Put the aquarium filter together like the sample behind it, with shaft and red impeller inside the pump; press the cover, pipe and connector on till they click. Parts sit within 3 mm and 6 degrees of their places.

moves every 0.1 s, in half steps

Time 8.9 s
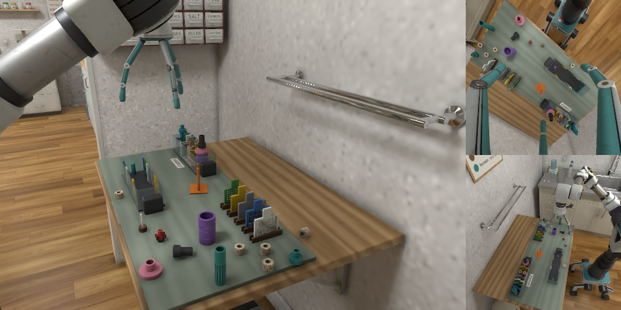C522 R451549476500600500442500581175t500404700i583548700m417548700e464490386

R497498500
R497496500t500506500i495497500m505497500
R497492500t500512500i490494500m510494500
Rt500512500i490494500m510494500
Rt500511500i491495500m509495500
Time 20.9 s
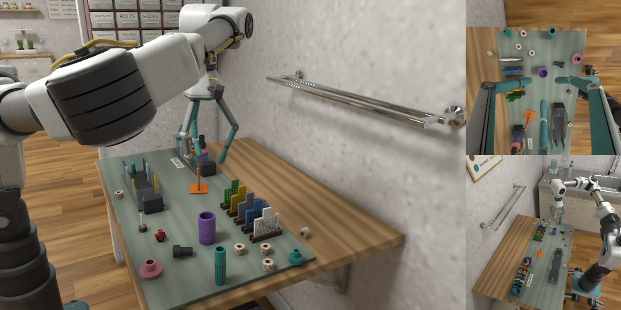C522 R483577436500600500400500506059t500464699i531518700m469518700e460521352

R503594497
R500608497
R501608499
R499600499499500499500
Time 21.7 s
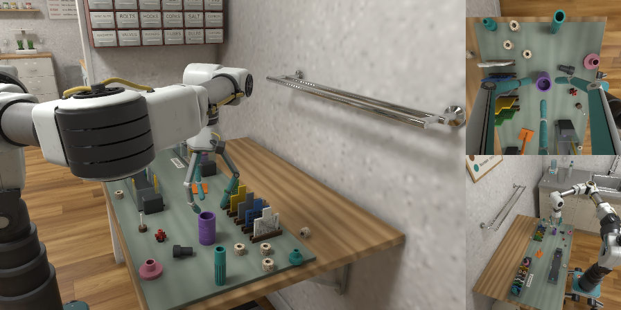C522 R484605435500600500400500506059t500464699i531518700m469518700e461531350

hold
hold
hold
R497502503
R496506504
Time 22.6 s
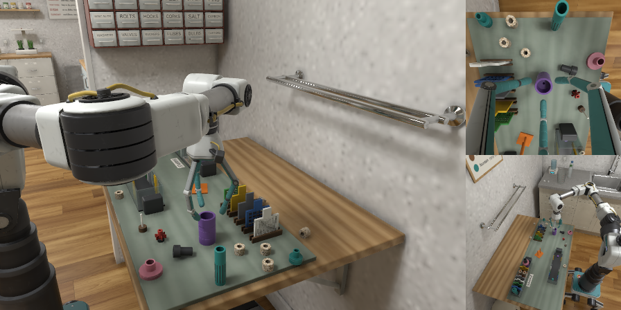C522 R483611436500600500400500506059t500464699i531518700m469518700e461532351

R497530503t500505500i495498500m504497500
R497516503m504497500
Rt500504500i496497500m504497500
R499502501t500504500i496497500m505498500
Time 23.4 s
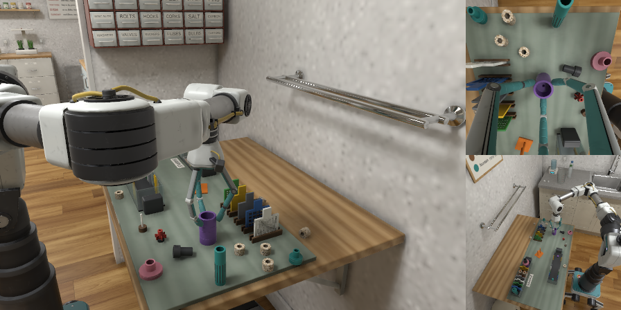C522 R484615436500600500400500506041t500473699i524513700m476513700e462533351

Rt500506498i490495497m510494497
Rt500513496i480488494m520488494
R497496500t500519493i474485490m526485490
R497492500
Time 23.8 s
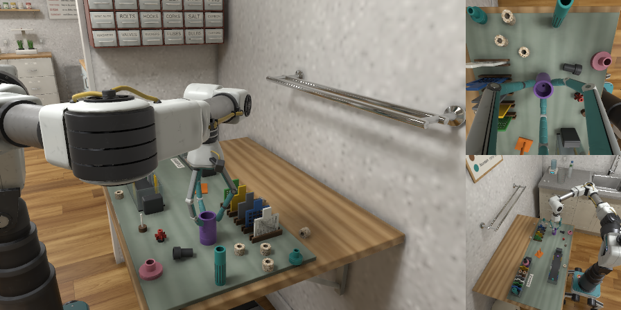C522 R483615436500600500400500506038t500475699i522512699m478513699e462533351

R494480503t500518495
R489462509
R473450527i474486491m524485491
R450446549
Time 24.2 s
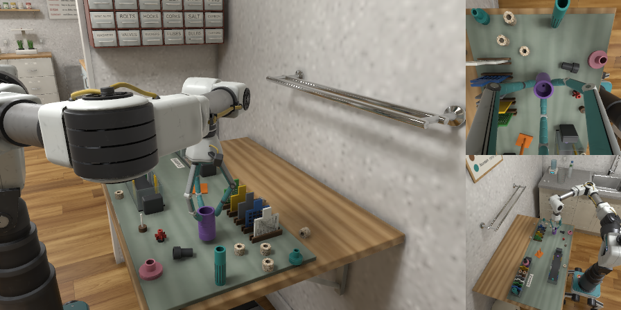C522 R482611438500600500400500507037t500475698i522512699m478513699e462531352

R427450571
R411454589e537468566
R401456597501500501500e539464582
R397454601e540458596
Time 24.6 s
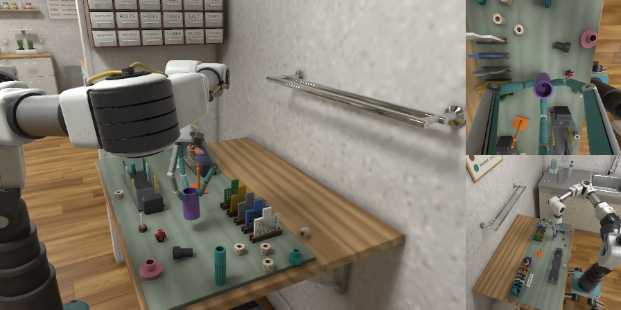C522 R470603450501600500400501506037t500475698i522512699m478513699e468526362

R394454601e537460602
R396454603e532456610
R394456601
R399458600
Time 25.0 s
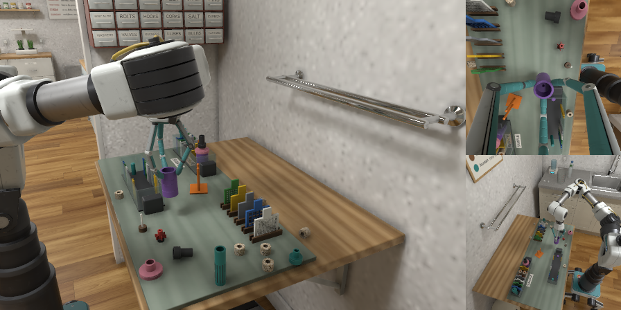C522 R453596467500600500400500506037t500475698i522512699m478513699e474519381

R404458594
R413464583
R428478567
R447500549
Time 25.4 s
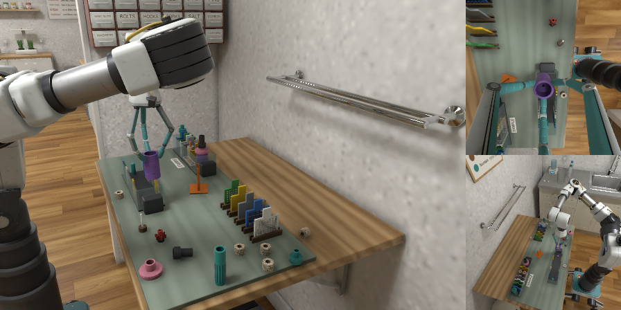C522 R439591481500600500400500506037t500475698i522512699m478513699e475512401

R466514531
R482518516
R492514506
hold
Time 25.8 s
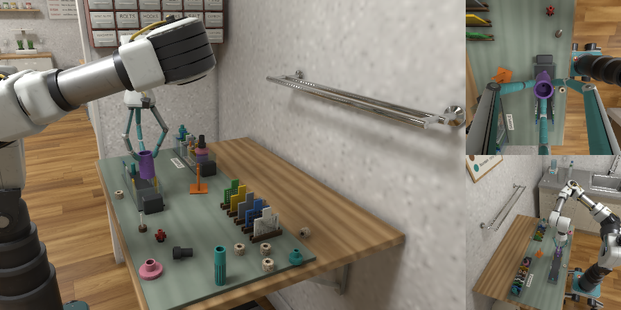C522 R435593485500600500400500506037t500475698i522512699m478513699e476513407

Ri474487491
hold
hold
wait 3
R497502500e497496497
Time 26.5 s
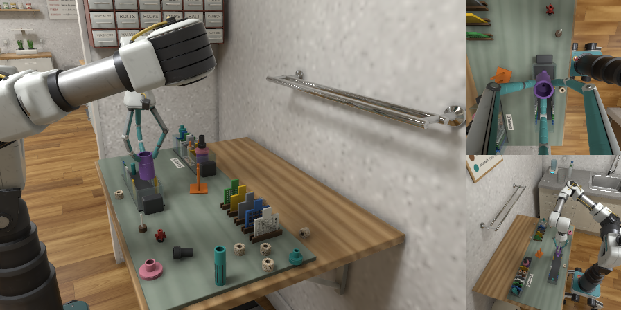C522 R435594485500600500400500506037t500475698i522513699m478513699e476513407

R497508500
R497526497
R498544496499500501500
R498562493
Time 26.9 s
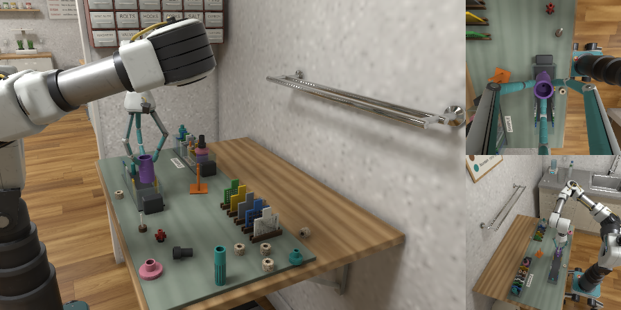C522 R435597485500600500400500506037t500475698i522513699m478513699e476514407

R500568494497500503500
R498562493
R498550496
R499538499
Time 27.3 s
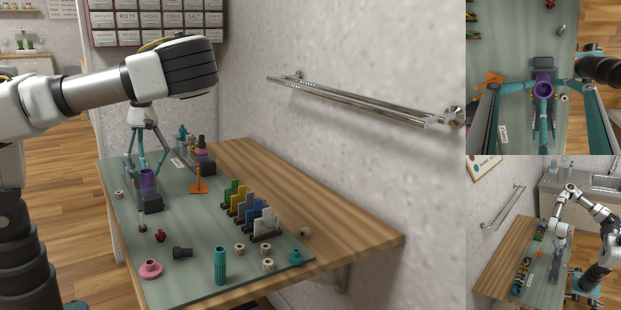C522 R435608483498600499400498506037t500475698i522513699m478513699e478520407

R497530500
R497524500
R497520500
R497514500
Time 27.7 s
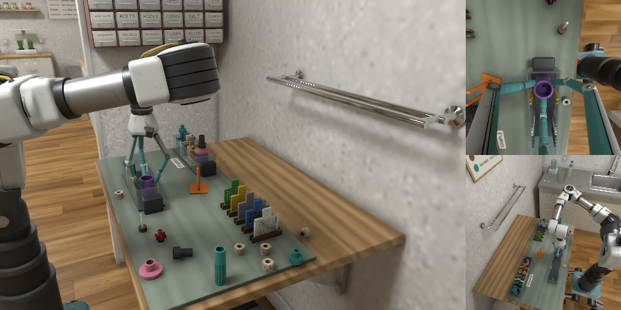C522 R435613483498600499400498506037t500475698i522513699m478513699e478523408

R497510500
Rt500516496m525486491
hold
hold
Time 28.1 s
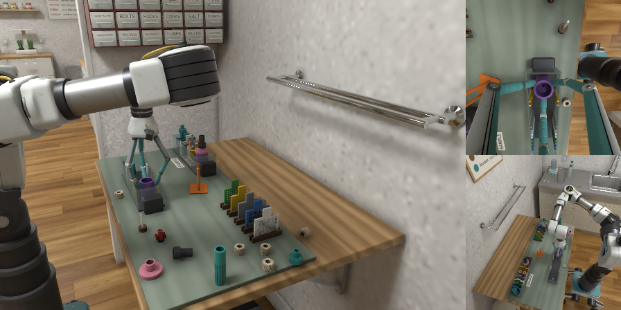C522 R435614483498600499400498506037t500475698i522513699m478513699e479523408

R497496503t500513497i480490494m519489494
R497494503t500504499i493497498m507496498
Rt500499500i501500500m499500500
Rt500499500i501501500m499501500
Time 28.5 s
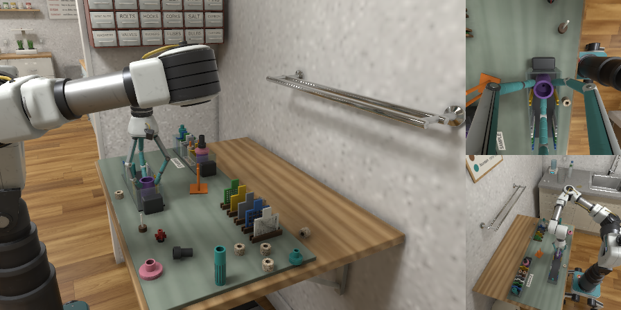C522 R435614483498600499400498506041t500474699i524513700m477513700e479523408

Rt500498500i501501500m499501500
Rt500498500i501501500m499501500
Rt500495500i505503500m495503500
R497498500i504502500
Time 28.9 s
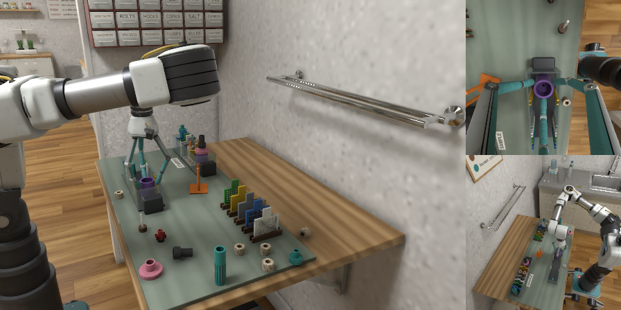C522 R435614483498600499400498506049t500469699i527515700m474516700e478523408

Rt500497501
R497496500m499500500
R497492500
R499480501
R500464500t500501500i499500500m501500500
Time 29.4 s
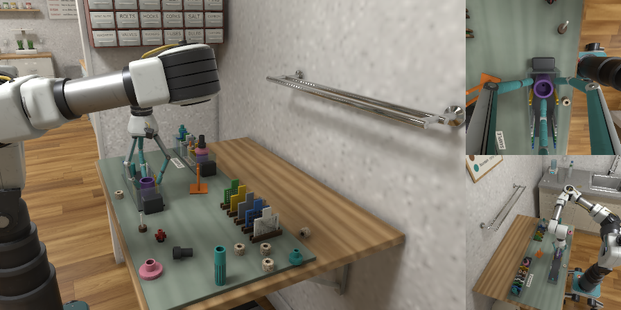C522 R435613483498600499400498506052t500468700i528516700m471516700e478523408

R518454498t500506500i494497500m506497500
R542454492t500512500i490494500m510494500
R573462485t500512500i489494500m511494500e496490437
R600474480t500502499i497498499m503498499
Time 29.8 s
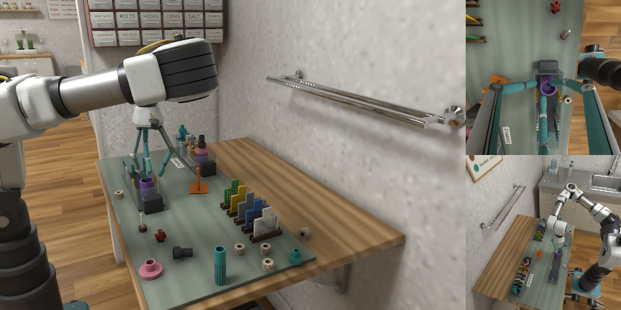C522 R439607483498600499400498506035t500477700i521512700m479512700e478520403

R618482477t500509497i489493496m511493496
R630486475501500499500t500501500i499499500m501499500
R636486475t500508499i491495498m509495498
R637486474t500511497i486492495m514492495
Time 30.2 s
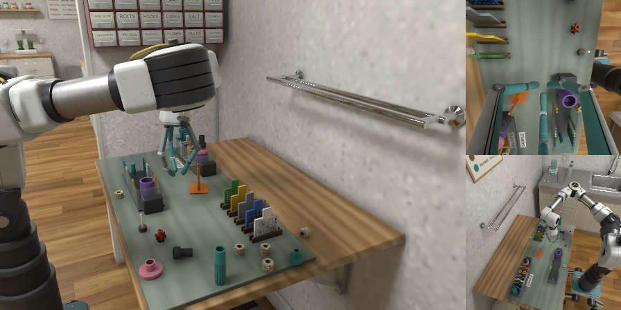C522 R462603478498600500400498506019t500483698i514508698m486508698e477522392

R636486475t500501500i499500500m501499500
R636486475500500497500t500494502i507504503m493504503e494504471
R633486475t500492503
R630486475
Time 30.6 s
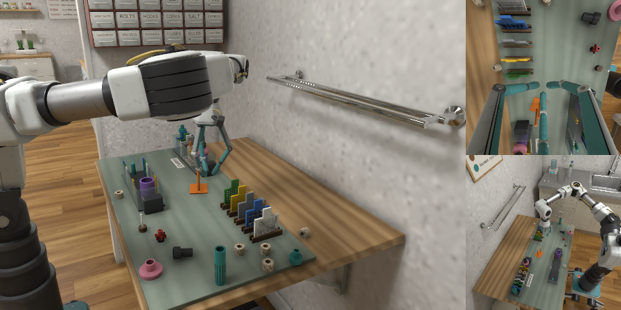C522 R484601474498600500400498506019t500483699i514508699m486508699e476523386

R618490477501498496500
R605496479
R579506485
R551518492500500497500
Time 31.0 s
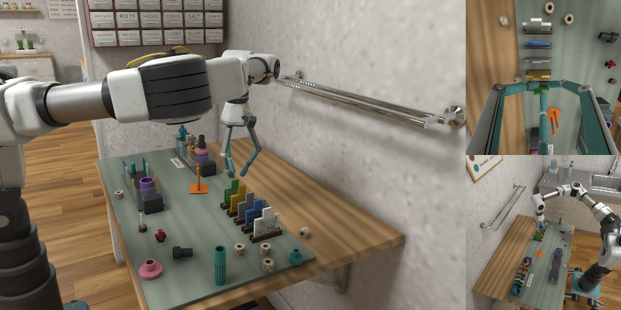C522 R503601471499600501400499505021t500483699i515508699m485508699e476524386

R525524496
R508520500
hold
hold
